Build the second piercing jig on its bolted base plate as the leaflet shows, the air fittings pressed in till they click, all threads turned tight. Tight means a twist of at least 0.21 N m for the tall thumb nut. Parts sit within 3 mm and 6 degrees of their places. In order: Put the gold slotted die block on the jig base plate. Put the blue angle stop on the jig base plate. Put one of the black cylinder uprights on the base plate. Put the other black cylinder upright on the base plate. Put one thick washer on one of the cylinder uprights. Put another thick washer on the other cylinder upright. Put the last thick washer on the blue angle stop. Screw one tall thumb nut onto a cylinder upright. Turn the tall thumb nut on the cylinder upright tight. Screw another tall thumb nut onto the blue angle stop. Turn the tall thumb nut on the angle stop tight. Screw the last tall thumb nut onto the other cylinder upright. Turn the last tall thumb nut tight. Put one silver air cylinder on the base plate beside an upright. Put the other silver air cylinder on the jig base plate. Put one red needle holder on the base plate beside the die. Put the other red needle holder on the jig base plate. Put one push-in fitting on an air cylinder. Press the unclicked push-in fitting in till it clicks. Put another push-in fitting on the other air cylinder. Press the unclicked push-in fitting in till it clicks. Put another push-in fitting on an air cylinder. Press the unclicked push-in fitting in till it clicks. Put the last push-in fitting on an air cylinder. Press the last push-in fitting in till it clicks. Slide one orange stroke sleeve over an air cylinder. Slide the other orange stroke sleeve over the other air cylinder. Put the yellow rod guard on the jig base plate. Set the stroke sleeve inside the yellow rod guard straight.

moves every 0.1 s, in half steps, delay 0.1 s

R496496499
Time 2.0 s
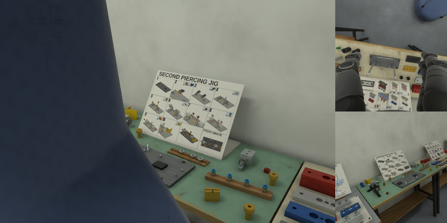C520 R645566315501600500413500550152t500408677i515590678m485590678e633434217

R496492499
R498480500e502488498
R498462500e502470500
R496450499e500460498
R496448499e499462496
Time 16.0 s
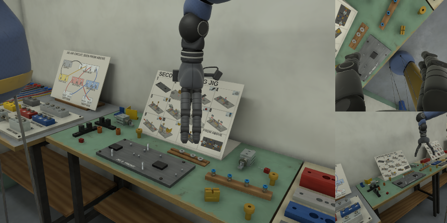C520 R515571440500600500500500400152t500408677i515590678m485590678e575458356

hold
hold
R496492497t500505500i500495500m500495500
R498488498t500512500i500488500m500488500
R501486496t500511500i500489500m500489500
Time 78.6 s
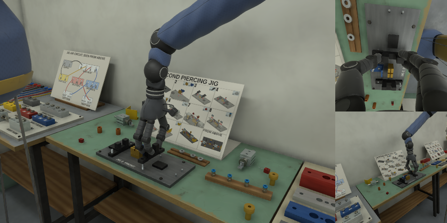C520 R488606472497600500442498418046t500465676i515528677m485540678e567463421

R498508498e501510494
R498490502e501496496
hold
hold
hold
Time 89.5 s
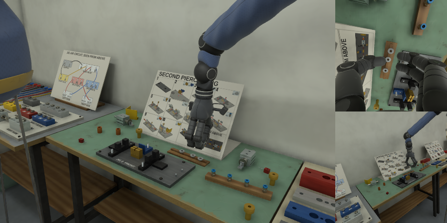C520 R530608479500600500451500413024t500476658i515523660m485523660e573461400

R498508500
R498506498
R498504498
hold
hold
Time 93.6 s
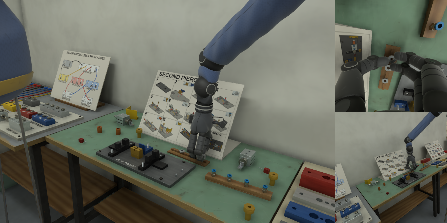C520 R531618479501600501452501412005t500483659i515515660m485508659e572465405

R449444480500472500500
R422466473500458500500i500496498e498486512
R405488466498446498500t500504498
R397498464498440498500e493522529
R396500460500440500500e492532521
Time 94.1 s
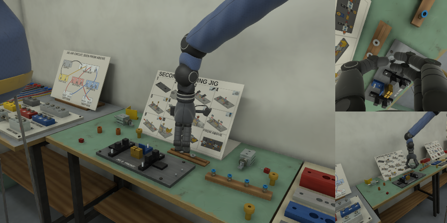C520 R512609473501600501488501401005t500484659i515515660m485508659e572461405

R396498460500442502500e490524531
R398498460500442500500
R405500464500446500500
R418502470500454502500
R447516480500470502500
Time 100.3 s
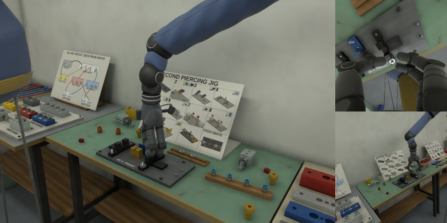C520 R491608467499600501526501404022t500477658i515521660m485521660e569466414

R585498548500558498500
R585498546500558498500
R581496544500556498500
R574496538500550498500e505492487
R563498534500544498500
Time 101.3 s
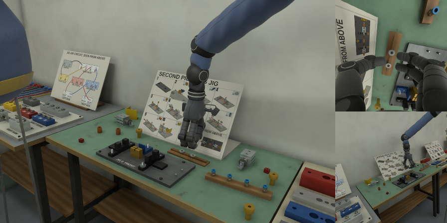C520 R525611485500600500451500413022t500477658i515521660m485521660e571465408

hold
hold
hold
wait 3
R498520498
R499542496500502500500t500503499i500497499m500497499
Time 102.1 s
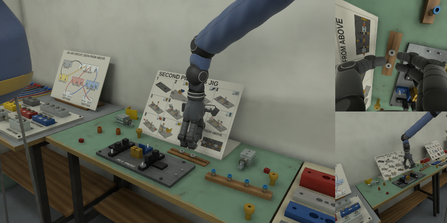C520 R524611486500600500452500412022t500477658i515521660m485521660e571465408

R499546496t500502500i500498500m500498500
R498536498t500504498i500496498m500496498
R498518500502500500500t500501500i500499500m500499500
Rt500502499i500498499m500497499
Rt500499501i500501501m500501501
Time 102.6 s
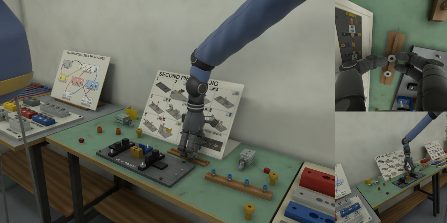C520 R525622485500600500451500413015t500480657i515518659m485518659e570471410

Rt500499501
Rt500503501i500497501m500497501
Rt500505501i500496501
Ri500495500m500495500
Rt500504500i500495500m500495500
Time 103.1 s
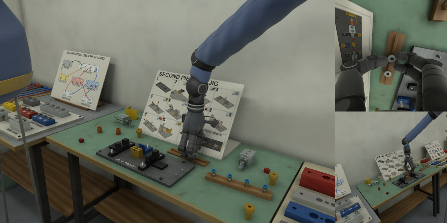C520 R525622485500600500451500413011t500483659i515516660m485516660e570471410

Rt500499500i500495500m500499500
Ri500494499m500500499
Ri500494499m500501499
Rt500502499i500499499m500499500
Rt500504498i500500499m500497499
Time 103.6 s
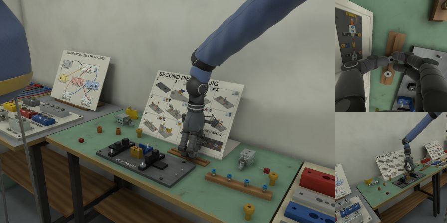C520 R525621485500600500451500413007t500482659i515510660m485515660e570471410

Rt500506497i500499499m500495498
Rt500504498i500500499
Rm500495498
hold
hold
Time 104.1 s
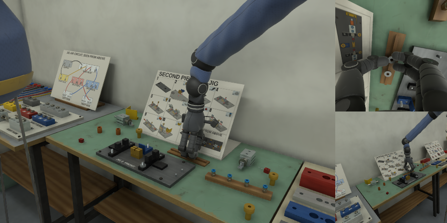C520 R525621485500600500451500413007t500483659i515511660m485515661e570471410

R498474498
R492452499500498500500
R472440499500490500500e502474500
R446440496498480500500t500504497i500499500e499472514
R411460498498466500500t500505497m500494497e491488539
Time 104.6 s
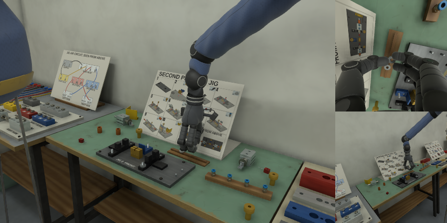C520 R522613485500600501454501411007t500483659i515511659m485515661e571467409

R384486499500454498500e480506563
R374498497500450498500t500504498e471514578
R374498497498452500500e466514585
R375498495498452500500i500499500e461514588
R375498495500450500500e457516588
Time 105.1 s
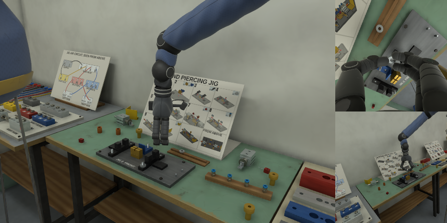C520 R492608485501600501493501400007t500483659i515511660m485515661e564467427

R377498495500450502500e449516590
R379498496500452502500e442516591
R387496497500456500500
R403500498500462500500t500505497m500493496
R435516498502476502500t500504497m500494496
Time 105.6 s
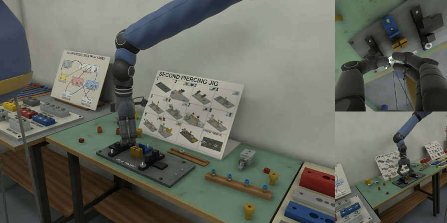C520 R459608484501600501539501408007t500483659i515511660m485515661e548471454

R468532498502488502500t500503498i500500501m500495497
R489522496t500504498
R496506499500500500500
R498498500m500494497
Rt500503498i500499499
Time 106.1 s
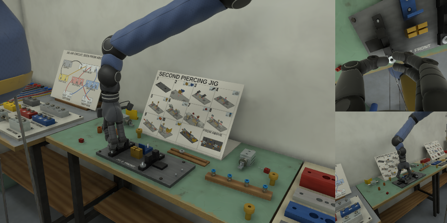C520 R450613484500600501550501414007t500483659i515511661m485515660e542476461

hold
hold
hold
hold
hold
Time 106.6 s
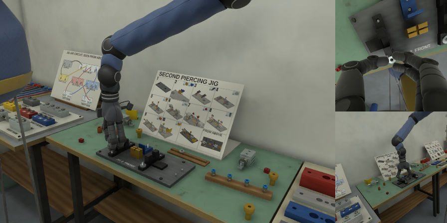C520 R450613484500600501550501413007t500483659i515511661m485515660e542476461

R496500497
R495504495
R495506495
R496506497
hold
R498500498
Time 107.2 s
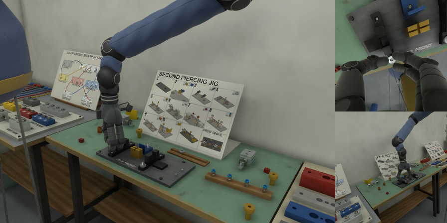C520 R449615484500600501550501413007t500483659i515511661m485515660e542478461

R498502498
hold
R496502499
R496504499
R498506500
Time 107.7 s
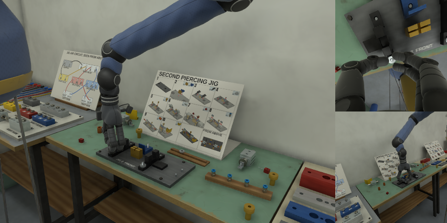C520 R449616483500600501550501413007t500483659i515511661m485515660e542478461

R498508500
R498508500e500500500
R498508500e500500500
R498506500e501506496
Rt500504498
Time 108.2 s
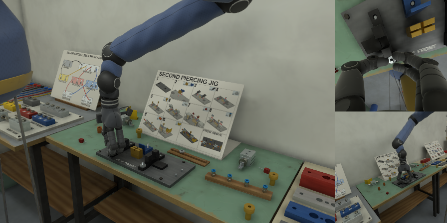C520 R449619484500600501550501413007t500483659i515511661m485515660e541479461

hold
Rt500505498i500498499m500494497
hold
R498498500
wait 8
Rt500502499i500499500m500497499
R498500498t500501500i500499500m500499500
Rt500498500i500502500m500502500
Rt500497500i500503500m500503500
R498500500t500495500i500505500m500505500
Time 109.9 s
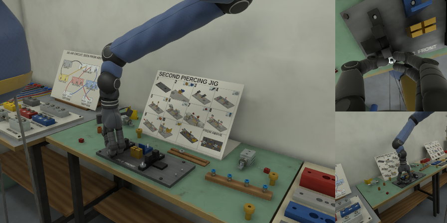C520 R449619484500600501550501413009t500483659i515512661m485516660e541480461

Rt500495500i500509500m500505500
Ri500507500
hold
hold
R498498498t500500499i500500499
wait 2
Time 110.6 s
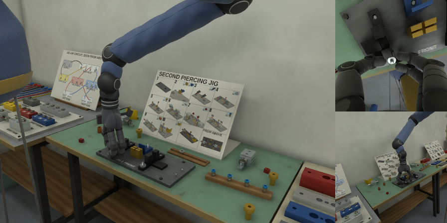C520 R449620484500600501550501413021t500477659i515521660m485521660e541480461

R498486498
R498462498
R512448502500506500500
R540446505500520500500
R573460510498534500500
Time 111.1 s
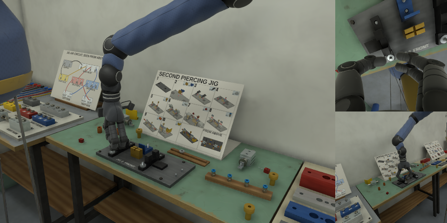C520 R452612484500600501547501412021t500478658i515521660m485521660e543476459

R603480515498548500500e562472418
R619496516500554500500e560478409
R623498519500556500500e556480409
R621496519500556498500
R621496517500556498500
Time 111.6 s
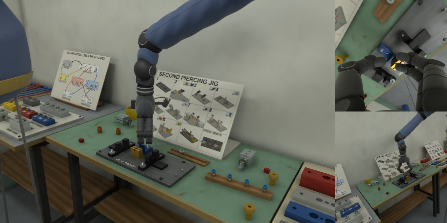C520 R483608489500600501500501400021t500477658i515521660m485521660e559468438

R615496515500554500500
R605496516500548500500
R583504512500538498500e516496460
R555514508500526498500e508498481
R528514505500514498500e501508494
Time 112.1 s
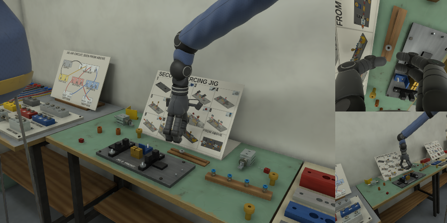C520 R512609493500600500457500410021t500477658i515521660m485521660e567466420

R510506500
hold
hold
hold
hold
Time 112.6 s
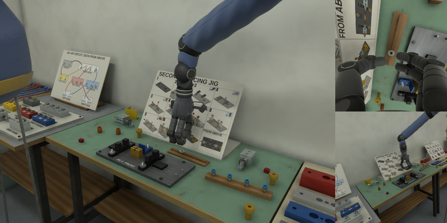C520 R515611493500600500453500412021t500477658i515521660m485521660e567467418

hold
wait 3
R496522501500502500500t500501500i500499500m500499499
R498544502t500504498i500497498m500496498
R498548502t500502500i500499500m500498500
R498538500t500504499i500496499m500496499
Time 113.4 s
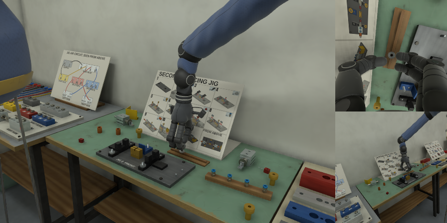C520 R514618493500600500453500412017t500480657i515519659m485519659e566470420

R498520498t500498501i500501501m500501501
Rt500499501i500500501m500501501
Ri500501501
hold
Rt500504500i500496500m500496500
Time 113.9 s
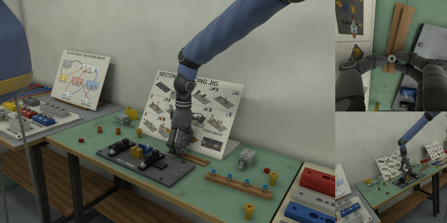C520 R514622493500600500453500412017t500479658i515519660m485519660e566473421

Rt500505500i500495500m500495500
Rt500505500i500495500m500495500
Rt500504500i500495500m500495500
Rt500499500i500499500m500499500
Rt500501498i500498498m500498498
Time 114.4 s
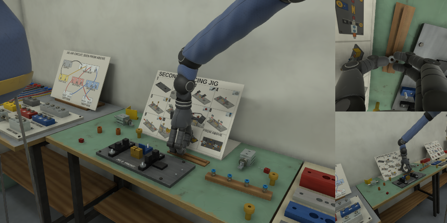C520 R514622493500600500453500412008t500483659i515514661m485514661e566473421

Rt500503497i500497498m500497498
hold
Rt500505498m500497499
hold
Ri500496498m500496498
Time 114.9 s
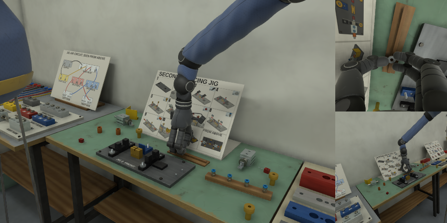C520 R514622493500600500453500412008t500483659i515514660m485514660e566473421

hold
hold
R498474500
R496450499500504500500e508476487
R486442499500520500500e505476493
